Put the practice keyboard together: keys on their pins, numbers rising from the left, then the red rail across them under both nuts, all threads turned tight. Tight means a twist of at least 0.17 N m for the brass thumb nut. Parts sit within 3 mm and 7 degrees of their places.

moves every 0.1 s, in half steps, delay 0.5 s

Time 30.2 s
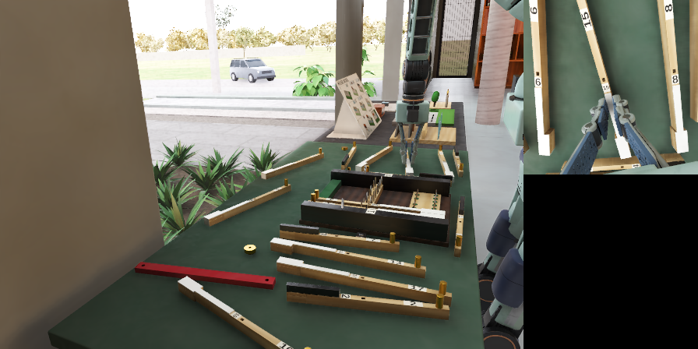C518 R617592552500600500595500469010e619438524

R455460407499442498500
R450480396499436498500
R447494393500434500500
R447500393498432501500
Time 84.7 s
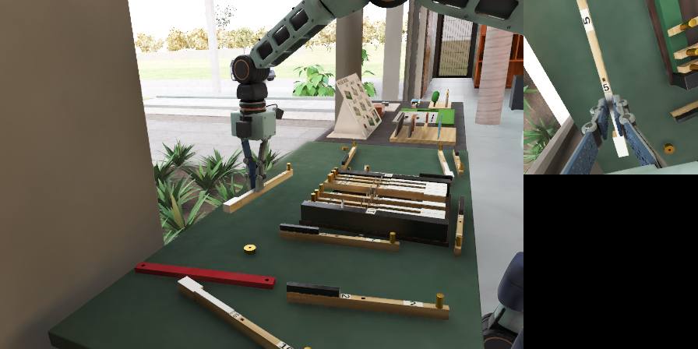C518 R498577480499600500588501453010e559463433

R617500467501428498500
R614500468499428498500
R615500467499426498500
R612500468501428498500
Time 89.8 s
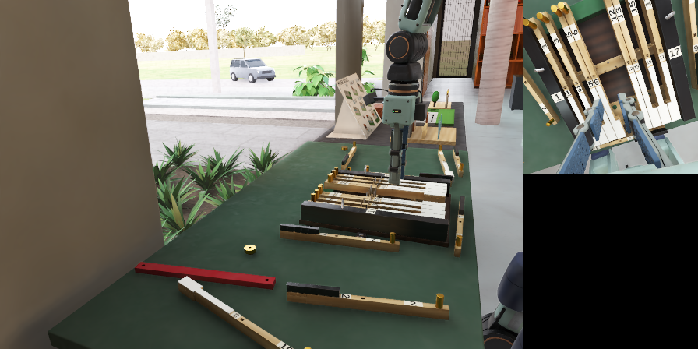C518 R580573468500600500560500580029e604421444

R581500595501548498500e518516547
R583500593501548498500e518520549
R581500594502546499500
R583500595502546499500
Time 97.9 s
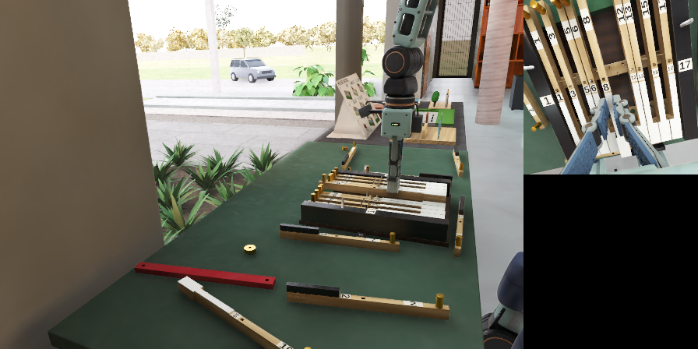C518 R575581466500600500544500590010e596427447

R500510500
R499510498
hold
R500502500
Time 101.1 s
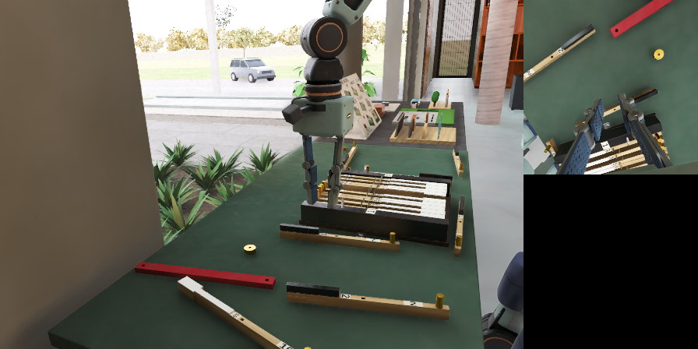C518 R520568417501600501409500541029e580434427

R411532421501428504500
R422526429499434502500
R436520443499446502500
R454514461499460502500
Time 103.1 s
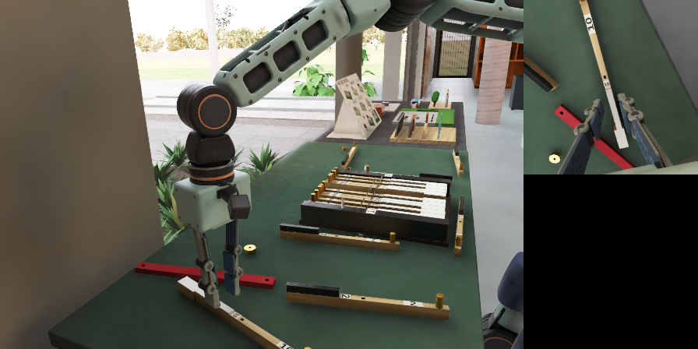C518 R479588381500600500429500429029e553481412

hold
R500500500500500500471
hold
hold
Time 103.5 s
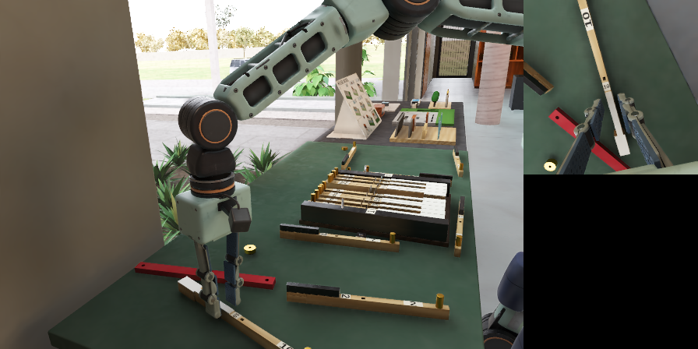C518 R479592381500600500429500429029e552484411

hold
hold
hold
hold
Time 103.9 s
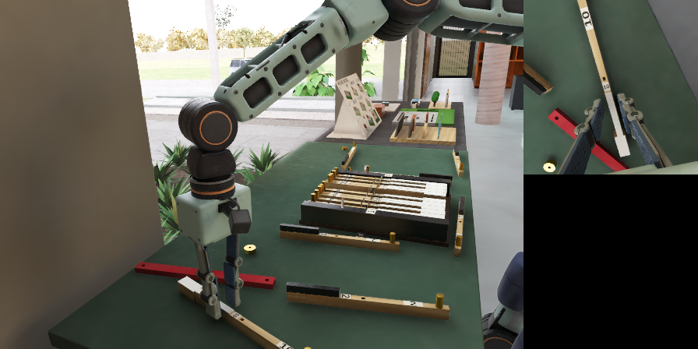C518 R479592381500600500429500429024e552485411

hold
R500486500
R500468500500502500500
R505444505500504500500
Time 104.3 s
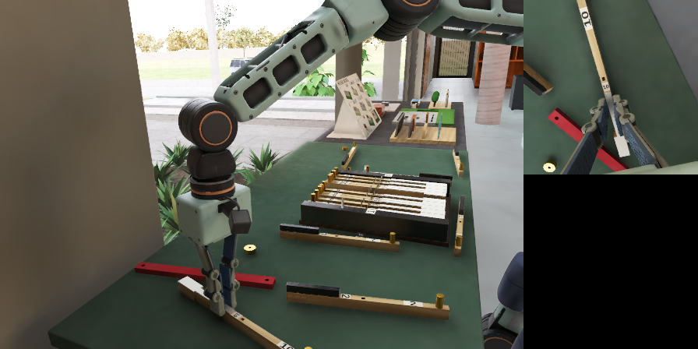C518 R479592381500600500429500429010e552485411

R513424511500510500500
R528414525499522498500
R545416541499536498500
R563436559499552498500
R577458574499564498500
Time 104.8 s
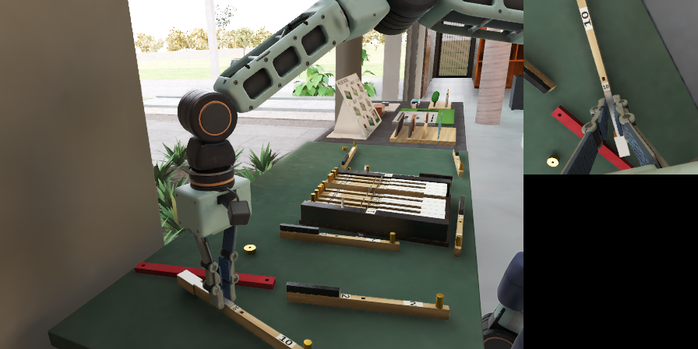C518 R479586381500600500428500430010e553479412

R588480581499570498500
R588494583499572496500
R590500583499572496500
R590502583499572498500
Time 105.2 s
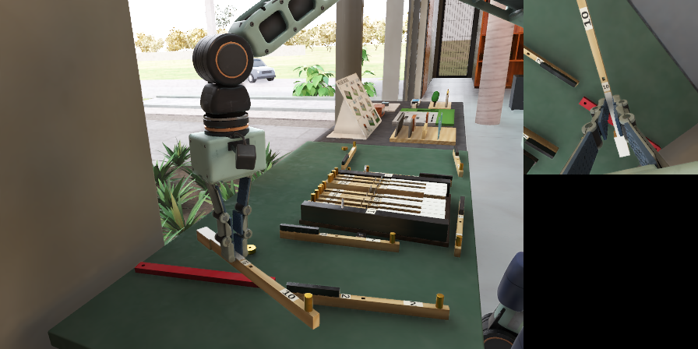C518 R486570387499600500415499447010e558464417

R588502581499572498500
R588500581499572498500
R588500583499572498500
R591500584499572498500
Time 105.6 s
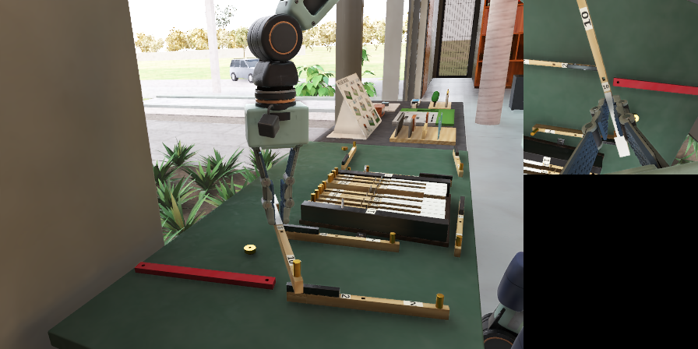C518 R508566407499600500400499505010e574440426

R588500583499572498500
R588500581501572498500
R588500581501570498500
R588500583499572498500
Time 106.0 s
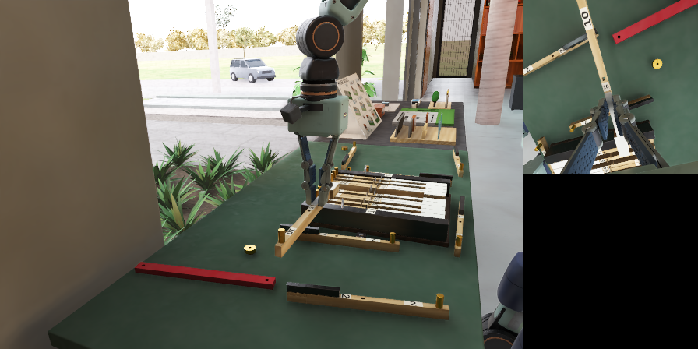C518 R525566423499600500414499551010e583432429

R591500584499574498500
R590500583499572498500
R585500580499568498500
R579502573499562498500
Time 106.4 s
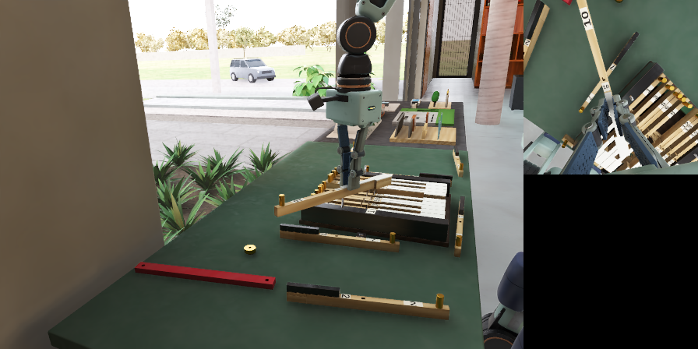C518 R545566441499600500454500589010e594424432

R563506559502550499500
R546514545502538499500
R528530525501522498500
R512544513501510498500
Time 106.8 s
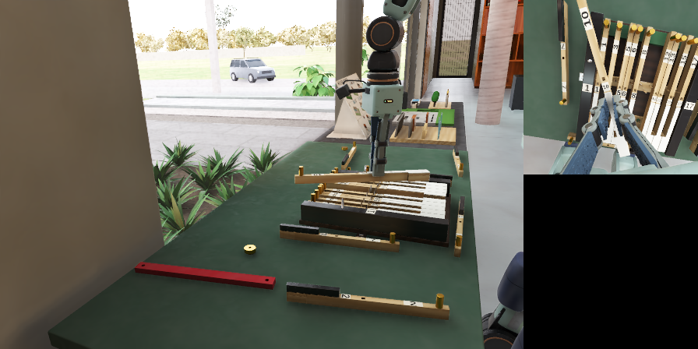C518 R565566459500600499509501600010e603420437

R503542503
R500528500
R500512500501500502500
hold
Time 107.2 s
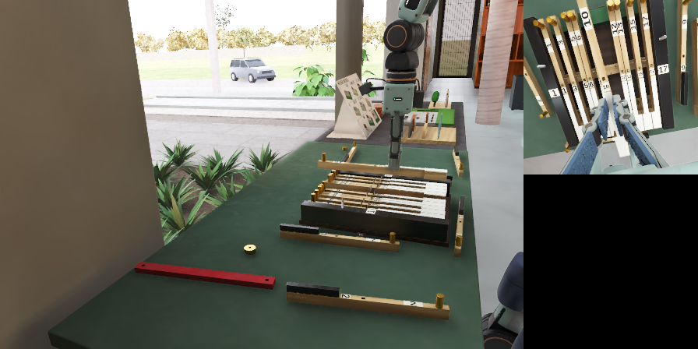C518 R577568471500600499542501591010e607420442

hold
hold
R500502500
R500506500499500498500
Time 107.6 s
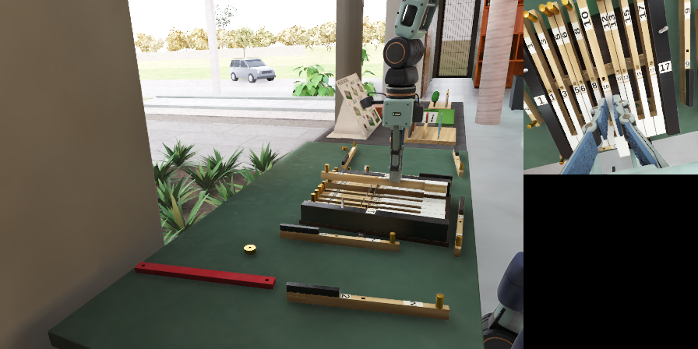C518 R578576472501600500545500589010e600424447

R500508500
R500510500
R500510500
R500510500
R500508500
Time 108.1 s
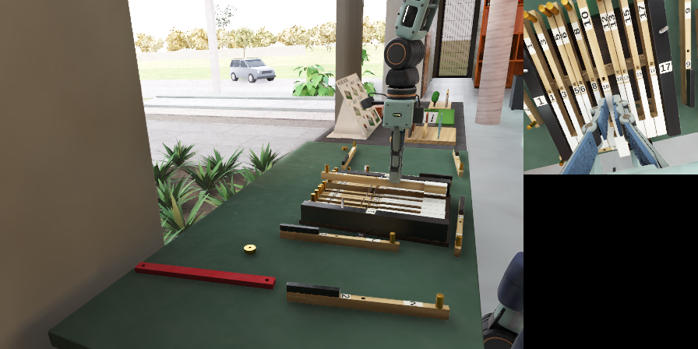C518 R578577472501600500545500589010e600425448

R500510500500498500500
R500510500
R500510500500502500500
R500508500
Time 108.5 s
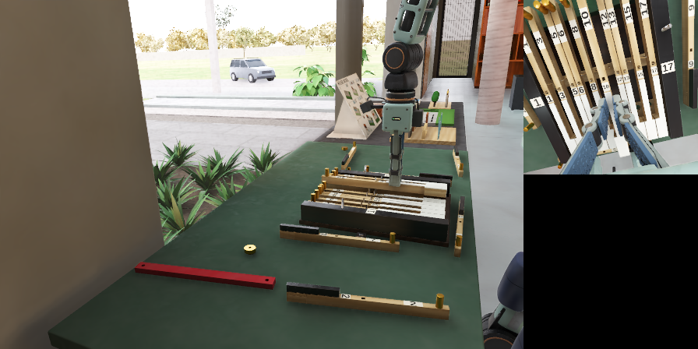C518 R578579472501600500545500589010e598426449

R500510500
R500510500
R500510500500498500500
R500508500
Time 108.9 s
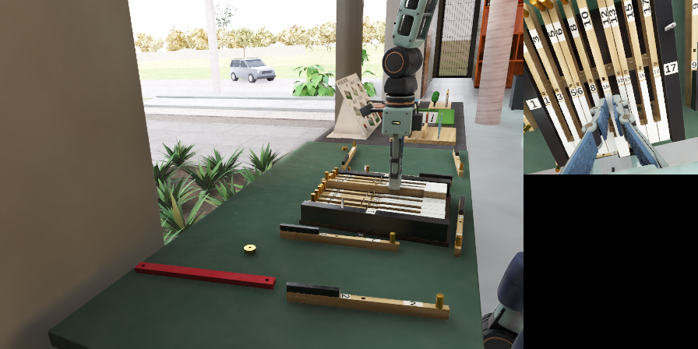C518 R578581472501600500544500590010e597427450

R500510500
R500508500
hold
hold
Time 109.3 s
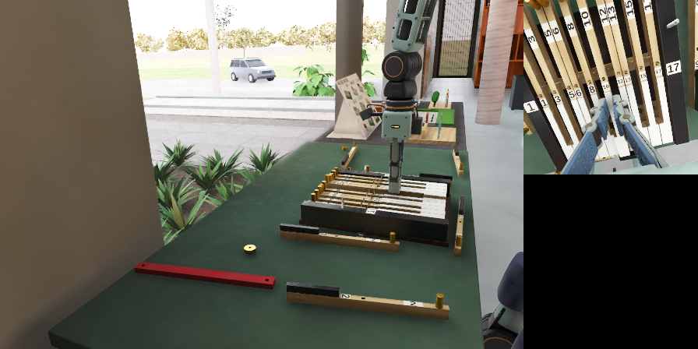C518 R578583472501600500545500589010e596429452

hold
R500500500500500500510
R500500500500500500505
hold
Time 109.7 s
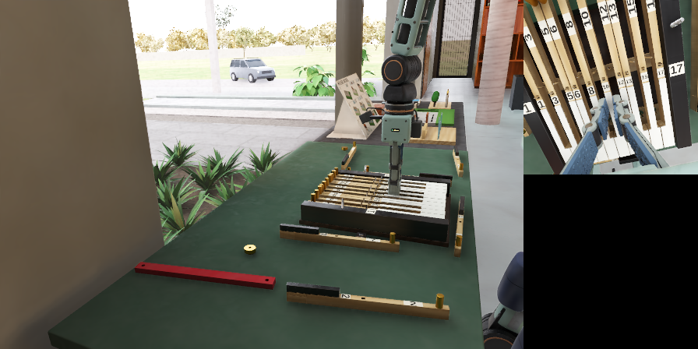C518 R578585472501600500544500590010e594430453

hold
R499492498
R500478500
R506460507500500500513
R514442521500502500500
R525444543e546470485
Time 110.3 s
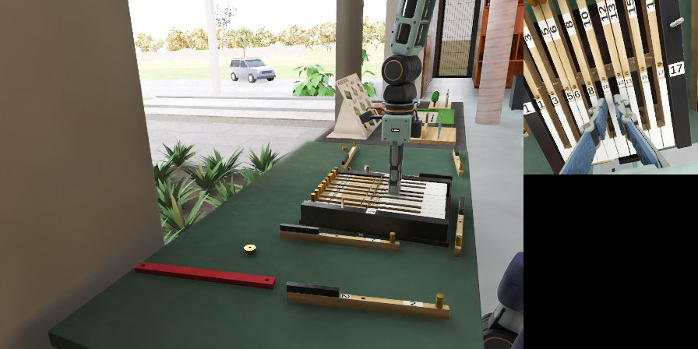C518 R578585472501600500545500590016e594430453

R538466566500504500500e538486510
R550486588500506500500e531500537
R559496604500506500500e529508552
R561500603500506500500e527514557
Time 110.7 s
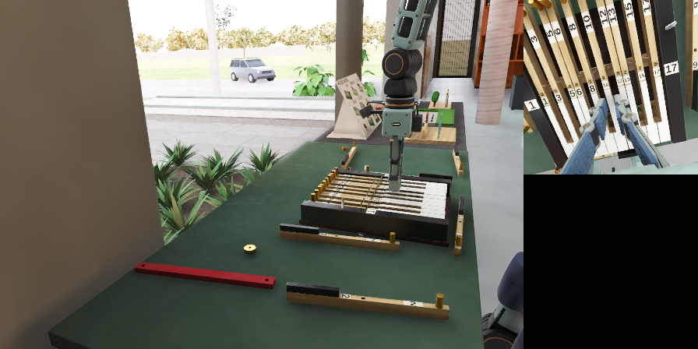C518 R579578473501600500545500589020e601425449

R556508594502506499500e522518554
R544520575502504499500e513524552
R529538552502502499500e502532551
R517544531e494532543
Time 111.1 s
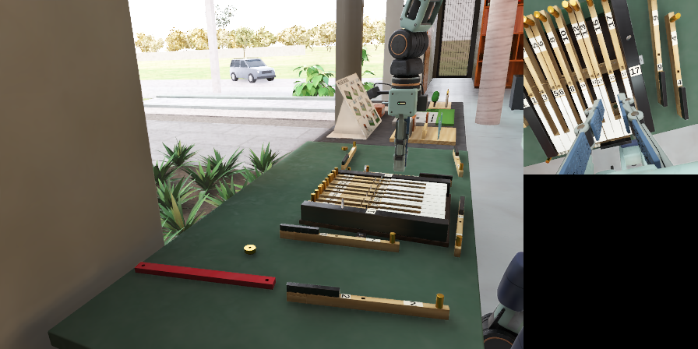C518 R586572486501600500547500588029e607423452

R508538512e492524529
R501522502e494514514
R500508500e497504505
Re498500501
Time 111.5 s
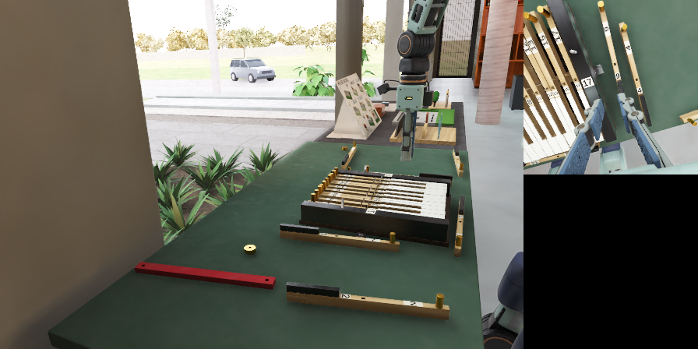C518 R598574506500600499551501586029e612427465

R500500500
hold
R500502500500502500500
R500506500
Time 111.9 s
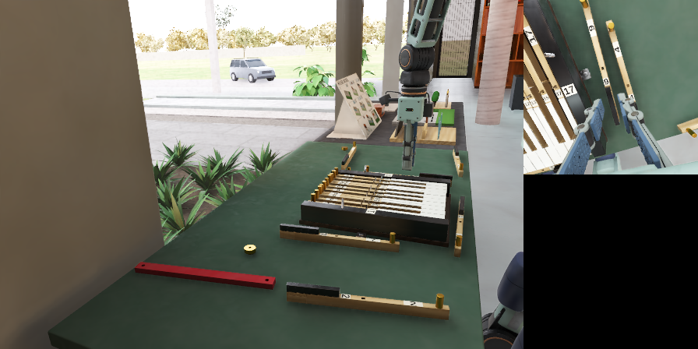C518 R600582510500600500551500586029e611433472

R498514501
R498522499500502500500
R498528499
R499530498
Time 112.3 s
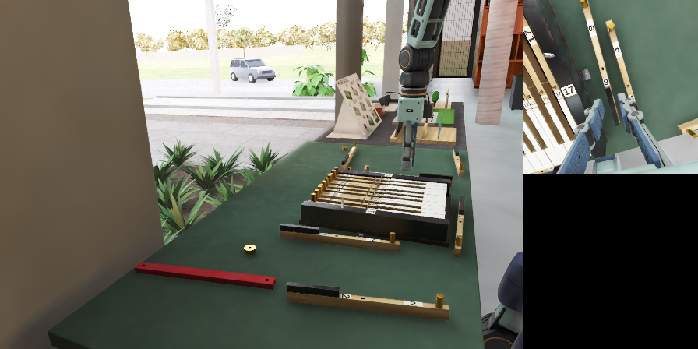C518 R600582510501600500551500586029e611433472

R499524498
R500516500
R500510500
hold
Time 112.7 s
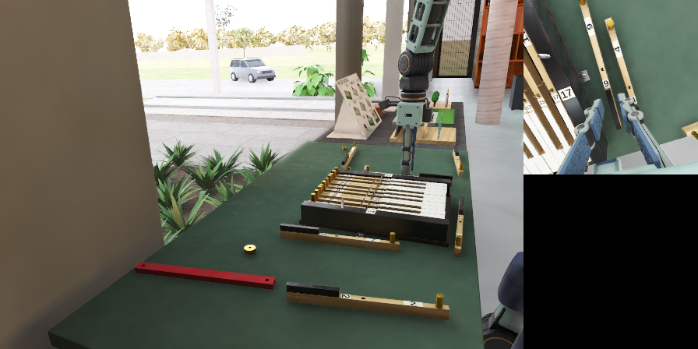C518 R600586509501600500552500585029e609436475

hold
R500500500500500500472
hold
hold
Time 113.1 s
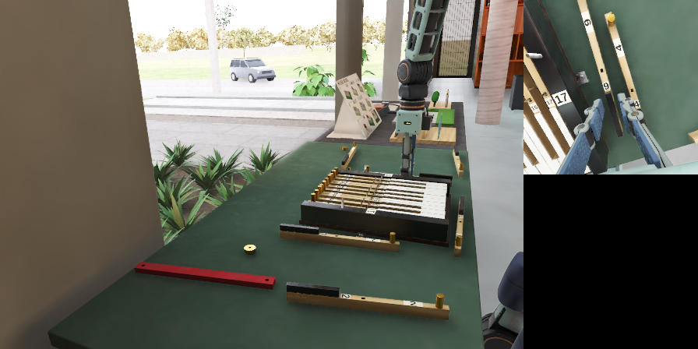C518 R600590509501600500552500585029e609439478

hold
hold
hold
hold
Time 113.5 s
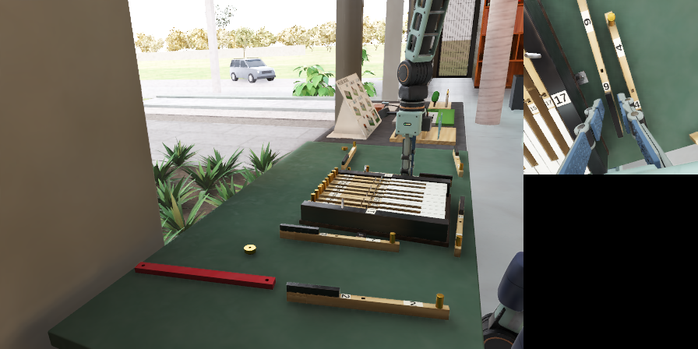C518 R600590509501600500552500585025e609439478

hold
R500488500
R500472500
R498448494
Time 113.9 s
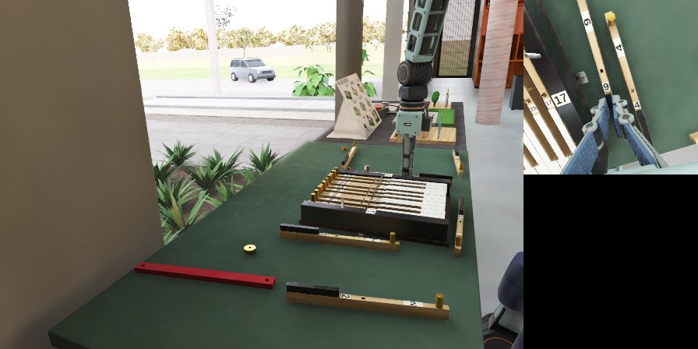C518 R600591509501600500552500585009e609439478

R494428485
R483418469500498500500
R474422451500496500500
R461440430500496500500
R453462414498496501500
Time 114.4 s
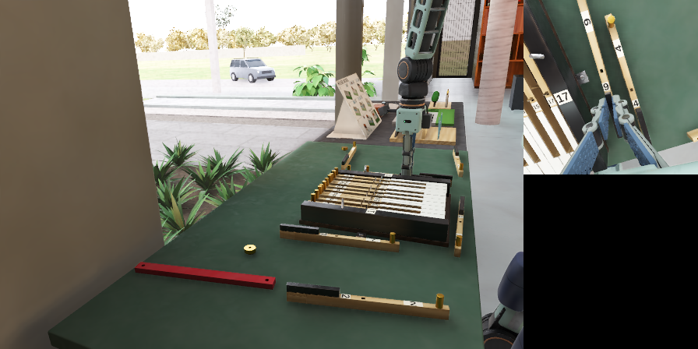C518 R600588509501600500552500585009e609437476

R447482401498494501500
R446494399498494501500
R451500410498494501500
R457504423498494501500
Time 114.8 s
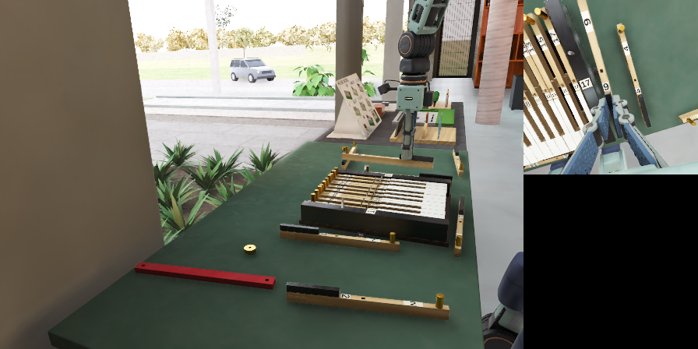C518 R595569501500600501551499586009e612423457

R467516441
R478526460
R490528480499498502500
R496522495
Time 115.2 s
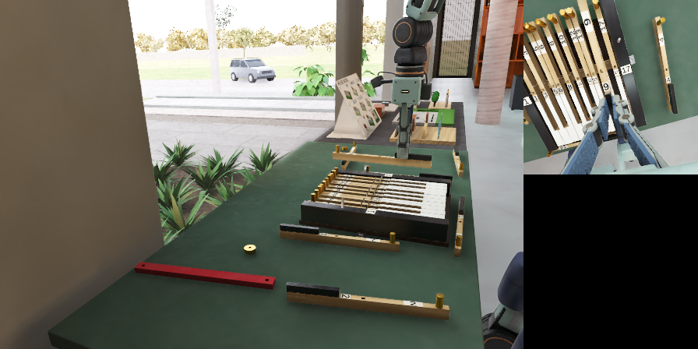C518 R586566482500600500548499588009e611419446

R500512500
hold
hold
hold
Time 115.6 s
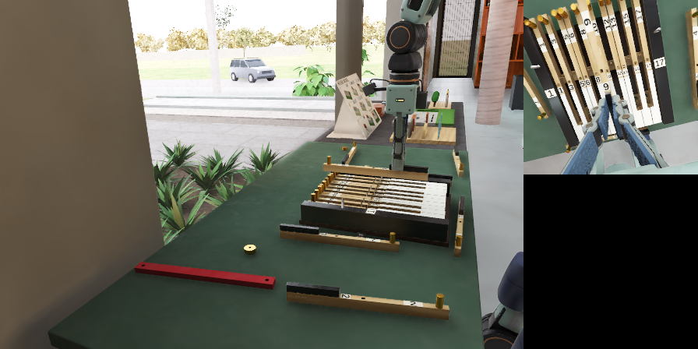C518 R578570468501600500545500589009e605421442

R497502503
R493504504499500498500
R491504505
R493506504
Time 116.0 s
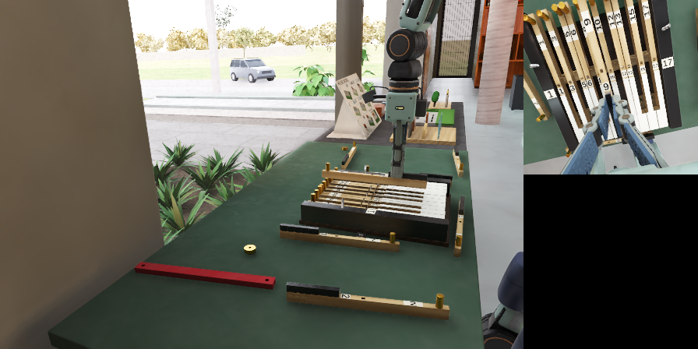C518 R578572468500600500545500589009e604421444

R498508501
R500510500
R500510500
R500510500
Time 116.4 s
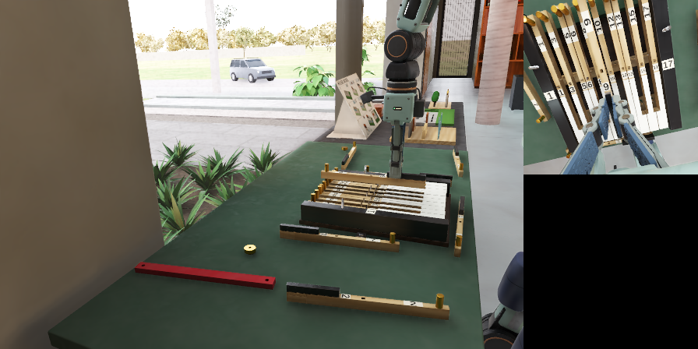C518 R577573469501600499545500589009e602422444

R500510500501500502500
R502510499503500503500
R502510499
R502510499
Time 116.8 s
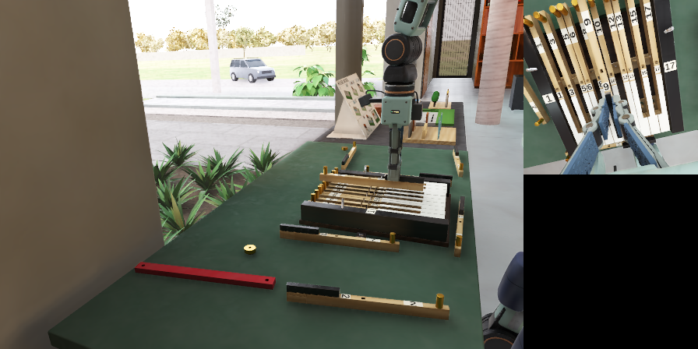C518 R576575469501600499545500589009e601423445

R500510500
R500508500
R500508500
R500510500
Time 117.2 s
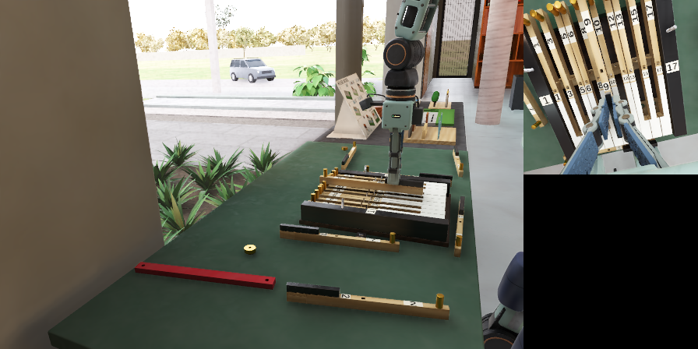C518 R577577469500600501545500590009e600424447

R500510500500502500500
R500508500
R500508500
R500508500
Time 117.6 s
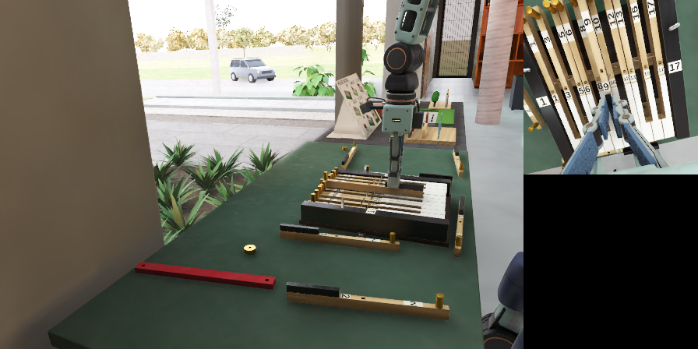C518 R577579469500600501545500589009e598426448

R498508501499500498500
R498508501
R500508500
R500506500
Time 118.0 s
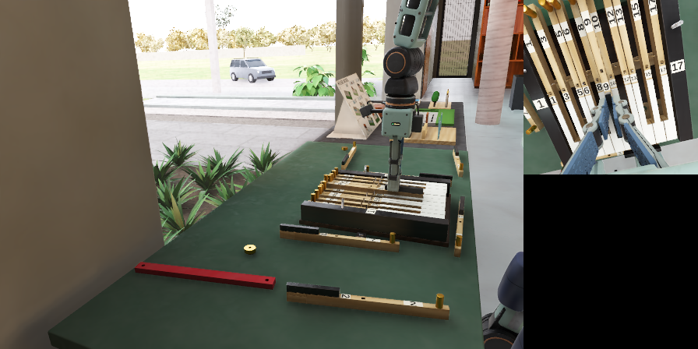C518 R577581469500600501545500589009e597427449

R500502500498500501500
hold
hold
R500500500499500498510
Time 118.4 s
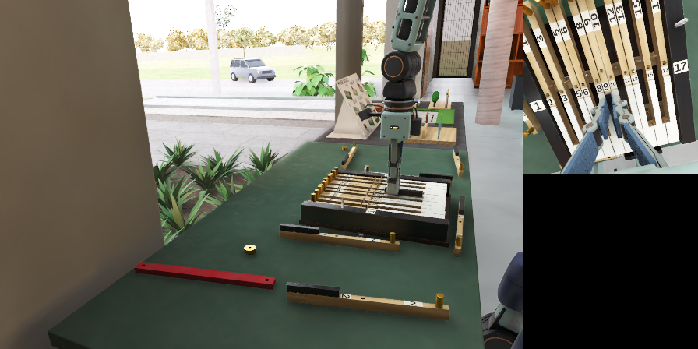C518 R576583469501600500545499589009e595429450

R500500500500500500506
R500500500500500500500
R502490499
R500478500500500500514
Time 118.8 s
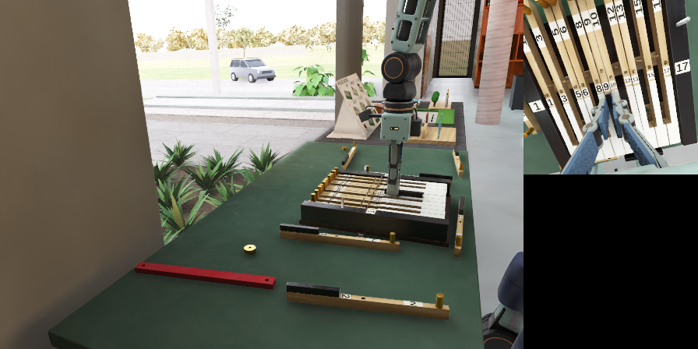C518 R576583469500600499545500589009e595429452

R505466505
R512462513
R525474528
R540490545
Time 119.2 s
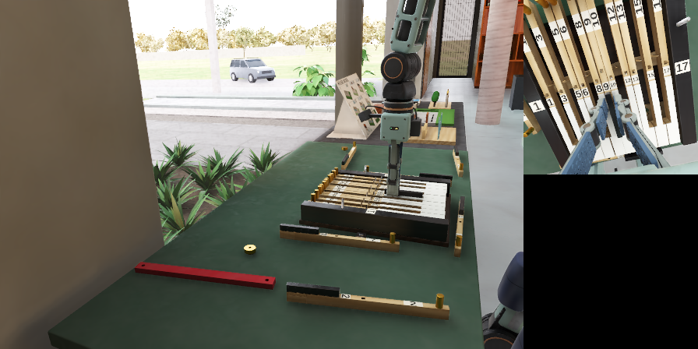C518 R576583469501600499545500589015e595429451

R555498563
R568500578502500499500
R577500586
R580500590
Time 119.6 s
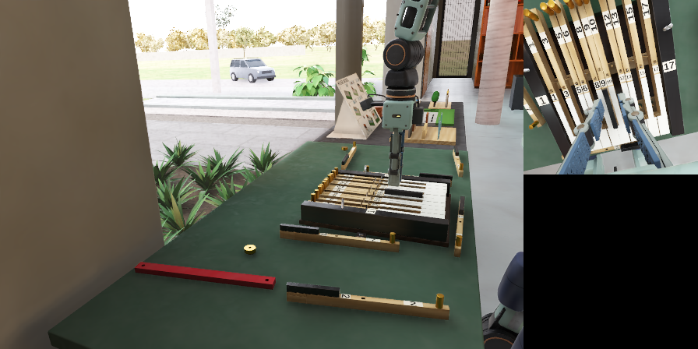C518 R578576471500600499545500589029e600425448

R581500587e542510544
R578502586
R567512575
R555524563502500499500
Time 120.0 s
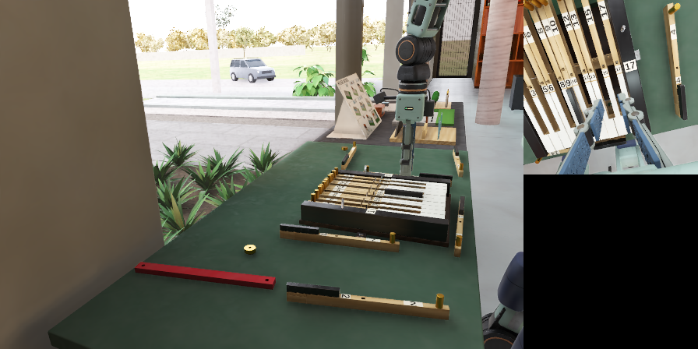C518 R591575486500600499545500589029e608424456

R540528545
R525526528
R512516511
hold
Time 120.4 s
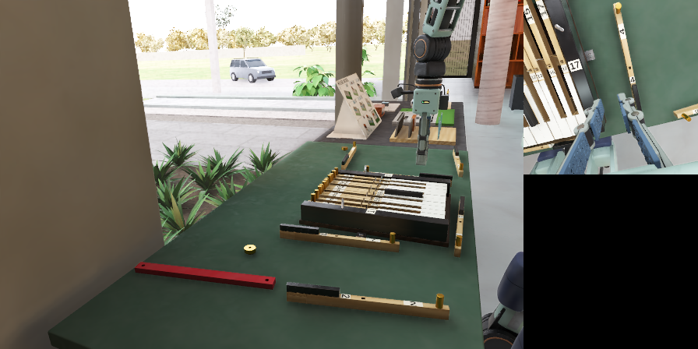C518 R610576506500600499545501589029e620427469

hold
hold
R498504501500500500497
R498510499500500500497
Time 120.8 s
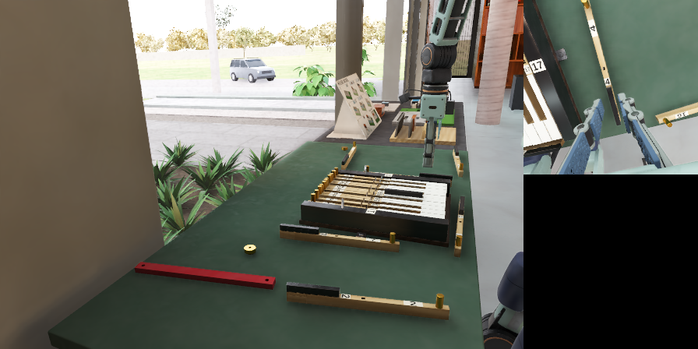C518 R616582513500600499545501589029e623432476

R499518498500502500500
R499524496
R498528499
R498528499
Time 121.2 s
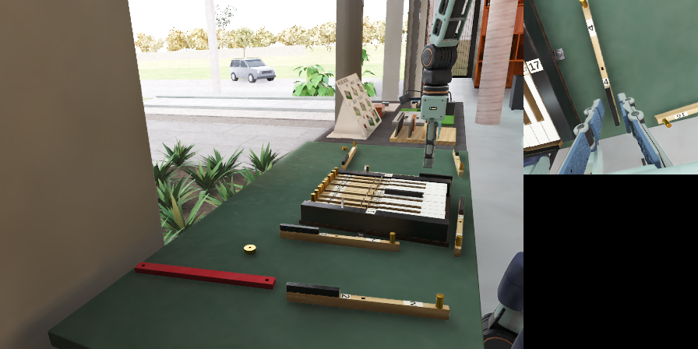C518 R616582513500600500545500589028e623432477

R500520500
R500512500
R500506500
R500502500
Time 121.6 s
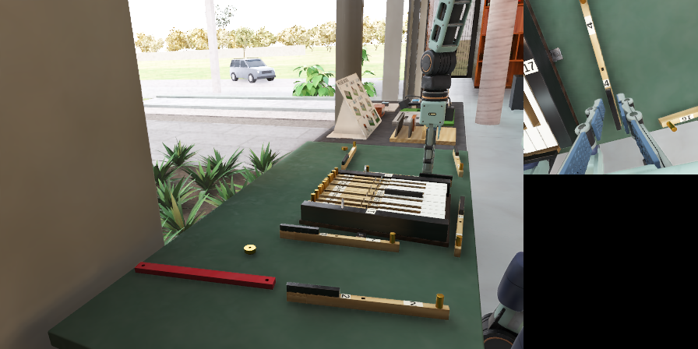C518 R616587513500600500546500589026e622435480

hold
R500500500500500500474
hold
hold
